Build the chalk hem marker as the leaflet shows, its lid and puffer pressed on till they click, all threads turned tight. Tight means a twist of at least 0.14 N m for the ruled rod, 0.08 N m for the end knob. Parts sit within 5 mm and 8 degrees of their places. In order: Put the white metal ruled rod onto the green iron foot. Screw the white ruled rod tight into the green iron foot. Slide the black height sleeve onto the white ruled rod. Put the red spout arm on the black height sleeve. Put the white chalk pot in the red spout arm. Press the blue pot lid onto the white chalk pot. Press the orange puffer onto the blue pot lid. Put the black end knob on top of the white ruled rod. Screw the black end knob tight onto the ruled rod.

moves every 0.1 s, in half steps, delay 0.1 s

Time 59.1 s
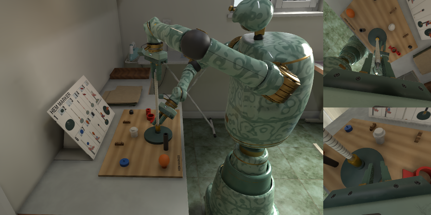C529 R487669499437563454441500581020e552614586 L492595486499600499432500573026e526541422

L498500498500384500500e500500498
L498500498500384498500e498504498
L500500500500382498500e500500500
L500500500498386500500e501498504
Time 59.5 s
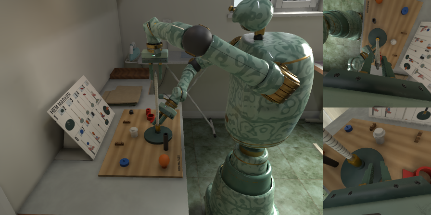C529 R487669499437563454441500581020e552614586 L492595486499600499400499497026e527539422

L500500500498384500500e503496504
L498500500500382500500e500498502
L500500500500382498500e500502498
L500500500500392498474e498504500
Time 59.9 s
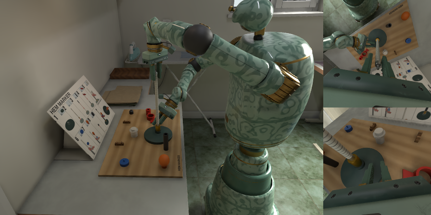C529 R487669499437563454441500581020e552614586 L492595486499600499436499424026e527539422

L500500500500430500500
L498500500500474500500
L500498502500496500500
L500498502500508500500
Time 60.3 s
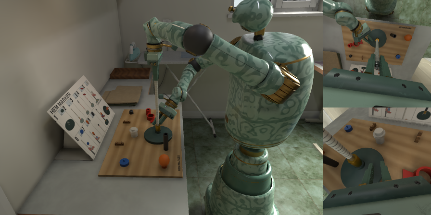C529 R488669499437563454441500581020e552614586 L492596486499600499483499402013e527539423

L500500502500548500500
L500500502502592500500
L500500502502614500500
L500498502502618500500
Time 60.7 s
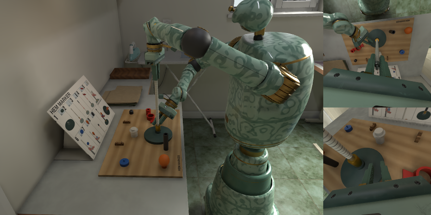C529 R488669499437563454441500581020e552614586 L492596485499600498452498412013e526542422

L500498502502618500500
L501498504502620500500
L503498504502620500500
L503498504504620497500
